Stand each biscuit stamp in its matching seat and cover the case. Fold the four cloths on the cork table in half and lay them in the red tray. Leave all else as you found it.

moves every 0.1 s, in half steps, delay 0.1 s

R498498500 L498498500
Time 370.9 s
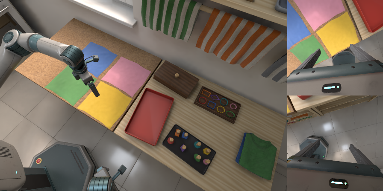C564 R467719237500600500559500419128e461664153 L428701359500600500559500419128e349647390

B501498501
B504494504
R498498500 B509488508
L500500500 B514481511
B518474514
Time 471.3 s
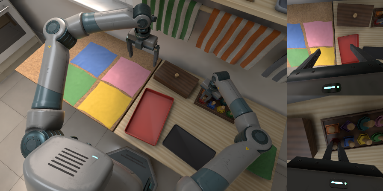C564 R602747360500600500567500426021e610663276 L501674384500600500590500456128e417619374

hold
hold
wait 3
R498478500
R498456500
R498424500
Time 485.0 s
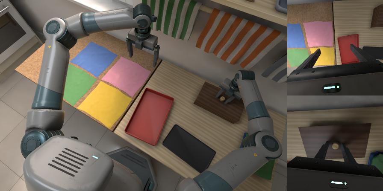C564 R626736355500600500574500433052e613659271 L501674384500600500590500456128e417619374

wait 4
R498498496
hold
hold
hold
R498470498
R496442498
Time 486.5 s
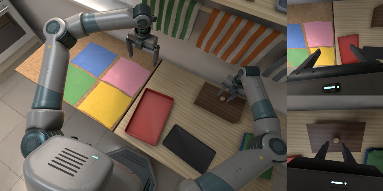C564 R624723353501600501577500436052e616653267 L501674384500600500590500456128e417619374

hold
hold
hold
B500501499
B499507495
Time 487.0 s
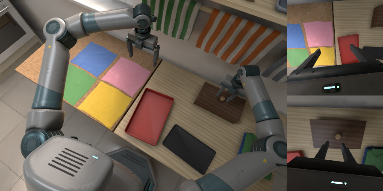C564 R621720351500600500579500438052e617651266 L501674384500600500590500456128e417619374

B497519488
B495534480
B493546473
B492555468
R496496500500500500500 B491560464
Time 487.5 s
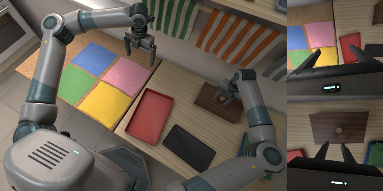C564 R613720345500600500574500433052e606651261 L496674386500600500587500450128e412619381

R500500498 B491561463
B492558464
B493553468
B494544473
B495532480
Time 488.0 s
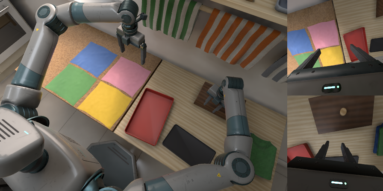C564 R597720335500600500565500424052e579651252 L487674391500600500580500440128e404619396

B497518489
hold
hold
hold
hold
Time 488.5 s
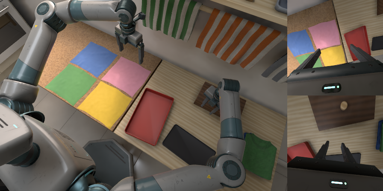C564 R595721333500600500563500422052e571651250 L486674391500600500578500437128e401619400

hold
hold
hold
hold
hold
